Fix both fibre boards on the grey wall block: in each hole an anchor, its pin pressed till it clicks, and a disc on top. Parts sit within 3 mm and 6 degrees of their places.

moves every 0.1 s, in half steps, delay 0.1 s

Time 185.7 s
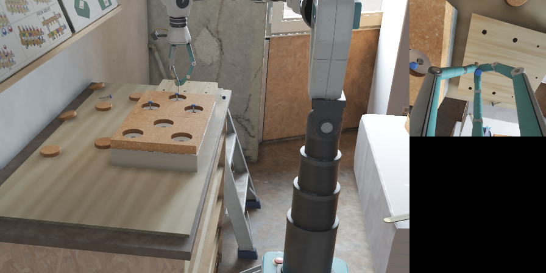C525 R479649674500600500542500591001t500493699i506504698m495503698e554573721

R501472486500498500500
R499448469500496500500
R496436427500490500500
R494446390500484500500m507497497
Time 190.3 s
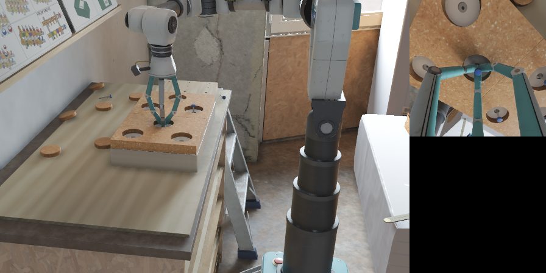C525 R472650590500600500500500600001t500492699i506504698m495503698e503576673

Rt500504499i495496498m504498498
Rt500501499i498499499m501499499
Rt500499500i501500500m499500500
Rt500499500i501501500m499501500
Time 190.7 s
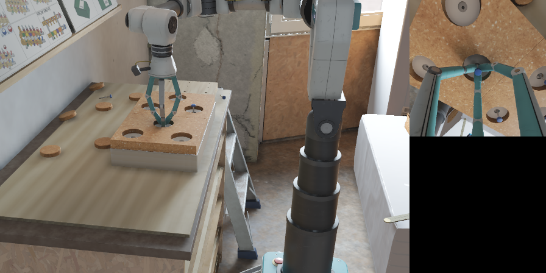C525 R472650590500600500500500600001t500492699i506504698m495503698e503576673

Rt500498500i502501500m498501500
Rt500497500i502501500m498501500
Rt500494500i505503500m494504500
Ri505503501m494504501
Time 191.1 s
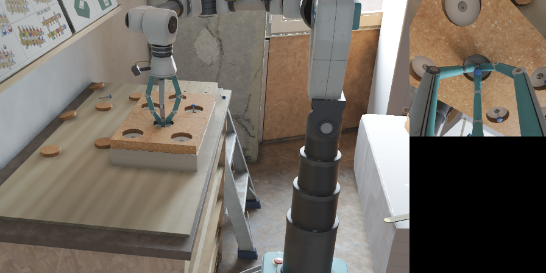C525 R472650590500600500500500600006t500490699i508505698m493504698e503576673

Rt500496501m494503501
Ri502501501m497502501
hold
Rt500499500i501501500
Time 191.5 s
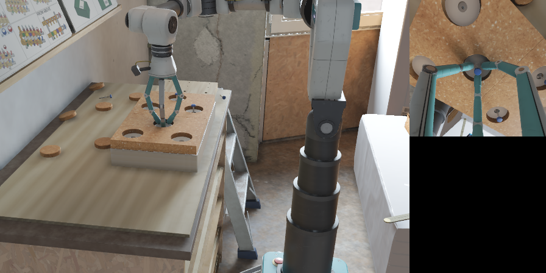C525 R472650590500600500500500600020t500483700i514508699m486508699e503576673

Ri501501500
Rm499500500
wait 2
R498472502
R493444513t500499500i501500500m499501500
R479422538
R465420566
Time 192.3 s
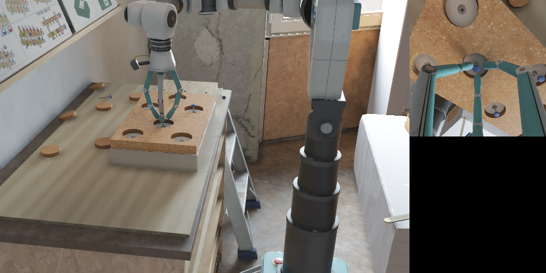C525 R471646591500600500500500600022t500483699i515509699m485509699e503574673

R452426590500504502500
R447440603499512504500
R445466611498526510500
R444492615497538514500
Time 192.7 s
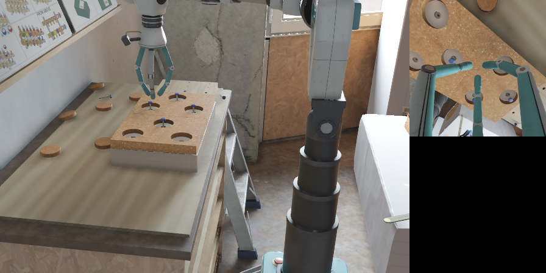C525 R462632607498600499504501600023t500482700i515509699m484509699e508568682

R444516615494548519500
R444532615491554521500
R444540613489558522500
R444544613487558522500
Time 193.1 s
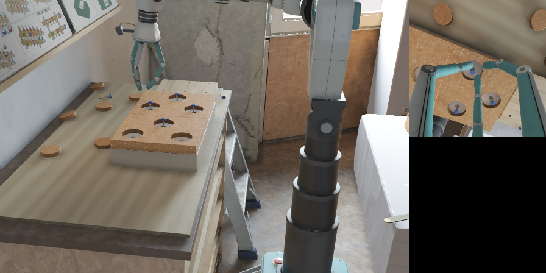C525 R453635626489599497529506596023t500482700i515509699m484509699e517569696

R445544611485558523500e566524562
R445544611481558522500
R446542613479558522500
R446544613477556520500
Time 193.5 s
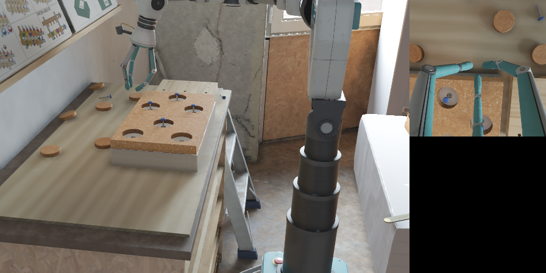C525 R442643646474597495559520578023t500482700i515509699m484509699e529573706

R444544613477556520500
R444544613475556519500
R445542611473554521500
R448542607471552520500
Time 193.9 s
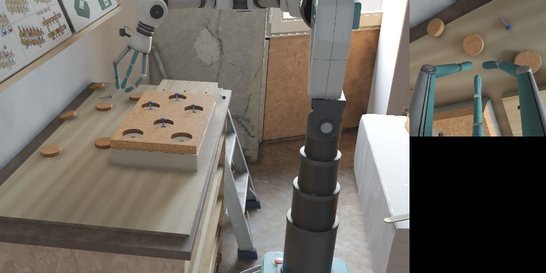C525 R431650666461592492578537550023t500482700i515509699m484509699e538579713

R455536592474544517500
R466528572479534512500
R479514540488520508500
hold
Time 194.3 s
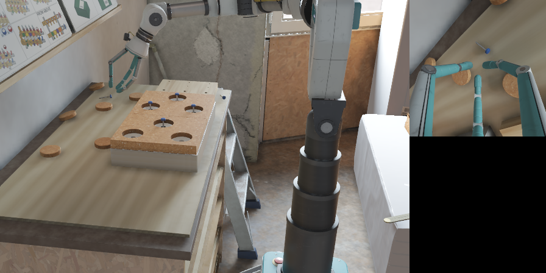C525 R422657684450586490584551520023t500482700i515509699m484509699e544585715

hold
hold
hold
hold
hold
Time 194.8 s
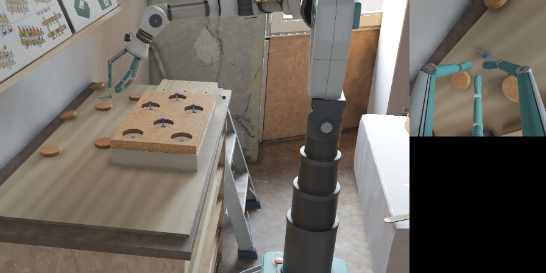C525 R420658686448585490584553515023t500482700i515509699m484509699e544586715

R503496497
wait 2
R492506508500498500500
R479516520
R474528523
R476532517
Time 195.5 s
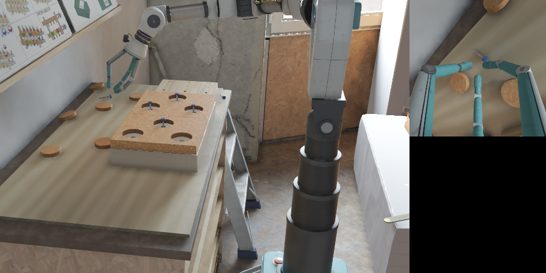C525 R418660688448585490584553516023t500482700i515509699m484509699e543586714

R479534512
R482530508
R489522504
hold
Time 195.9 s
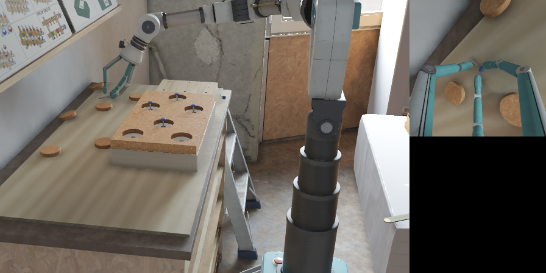C525 R414666691449585490584552516023t500482700i515509699m484509699e540590711

hold
Rt500503500i498499500m501499500
Rt500505500i496498500m503498500
Rt500505500
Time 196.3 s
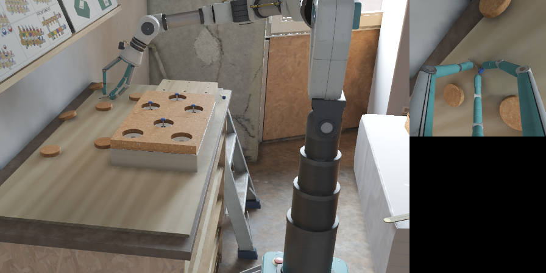C525 R414667691448585490583553516020t500484699i514507699m485508699e539590711

Rt500503500i497499500m503499500
hold
Rt500502499i497499499m502500499
Rt500503499i496499499m503499499
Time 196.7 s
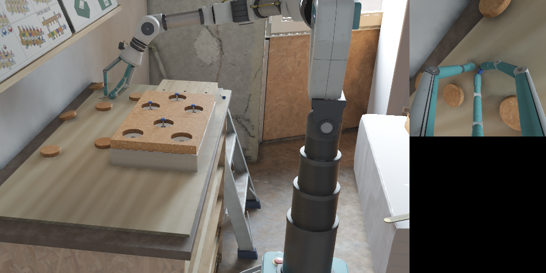C525 R414667691448585490583553516014t500488699i512506699m487507699e539590711

hold
Rt500501500i497499499
hold
hold
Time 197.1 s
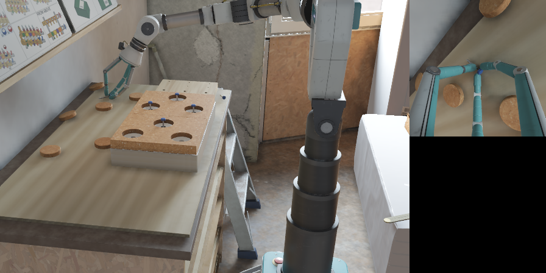C525 R414667691448585490583553516011t500490699i511505699m487506699e539590711

R513470495495504497500
R528446492488512489500
R558436486477526476500
R586452480467538464500e524468522
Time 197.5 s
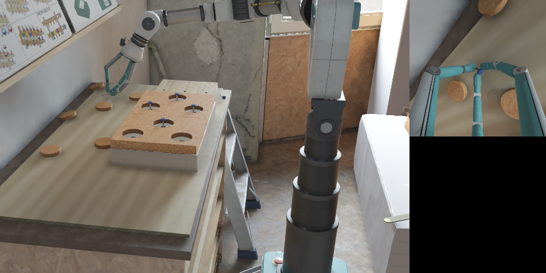C525 R417662690451586488586550510011t500490699i511505699m487506699e540589712

R606464476461548454500
R612470476460552450500
R612470474463554447500
R612472476467554446500
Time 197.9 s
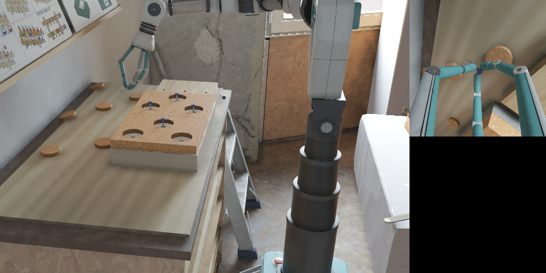C525 R436656686470593479593525474011t500490699i511505699m487506699e545583716

R610472473471554445500
R610472475474554443500
R610472475476554440500
R610472475481554438500
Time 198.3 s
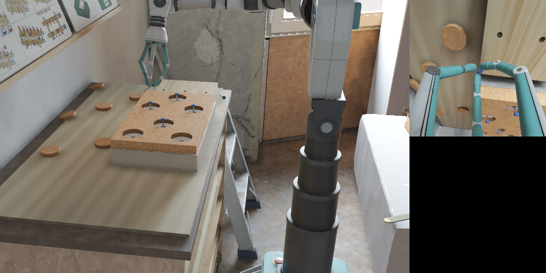C525 R457652681492594468581488443011t500490699i511505699m487506699e550581719

R610474473485554437500
R606478474489550438500
R585494476493540449500
R559510482496528462500
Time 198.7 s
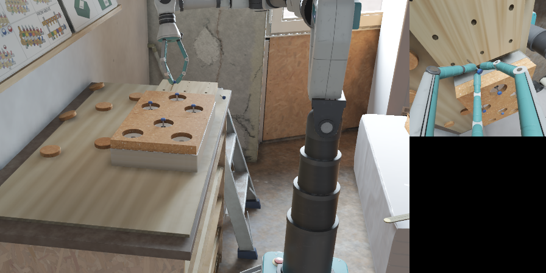C525 R475648676512590459553459426011t500490699i511505699m487506699e555580721

R532514487497516477500
hold
hold
hold
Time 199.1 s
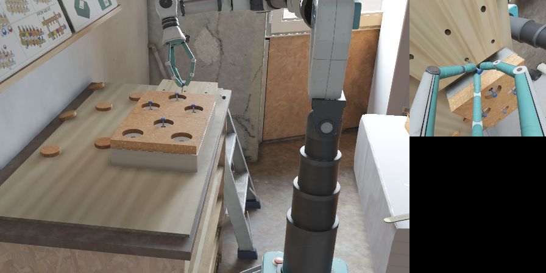C525 R483650674522586454535450421011t500490699i511505699m487506699e556581721

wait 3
R500498498
hold
hold
R502498498
hold
R502498498
hold
hold
R502504492
R501512486
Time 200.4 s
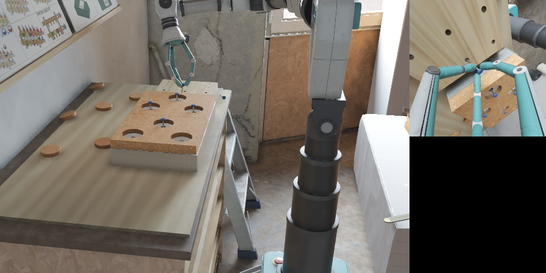C525 R483650674522586454535449421011t500490699i511505699m487506699e555582721

R500516482
R499514485
R500516492
R498518500
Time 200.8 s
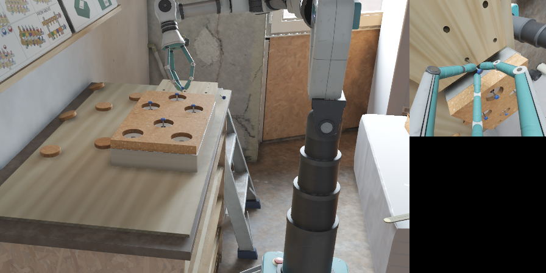C525 R482653672522586454535449421011t500490699i511505699m487506699e554583721

R499520504
R497518503
R500512502t500497500i499501500m501500500
Rt500493500i504503500m498502500
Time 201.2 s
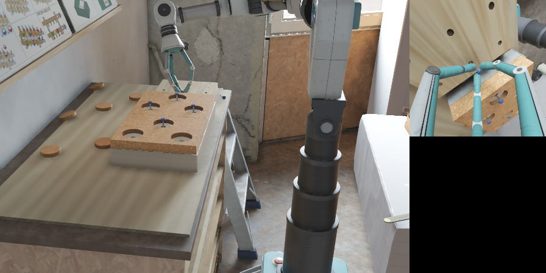C525 R482657673522586454535449421012t500490699i511505699m487506699e554584720

Rt500490501i506505501m496504501
Ri506504501m495504501
hold
Rm499501500
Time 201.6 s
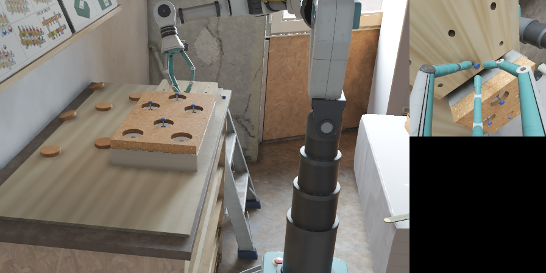C525 R482657673522586454535449421027t500480700i517510700m483510700e554584720

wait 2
R503488497504490509500e503484505
R503482495511480517500e509482506
R506480491519466527500e514476509
R508486490523454534500
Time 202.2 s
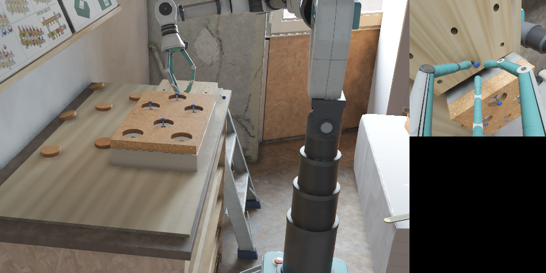C525 R482656673520589459543455422028t500480700i518510700m482511700e554582721

R508492490527446535500
R508494490530442533500
R508494490532442532500
R508496490533444528500
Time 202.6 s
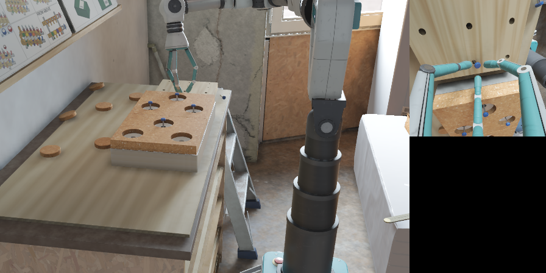C525 R482655673510597480574479436028t500480700i518510700m482511700e557579722

R508496492530452521500
R506496491523462515500
R504496493515476507500
hold
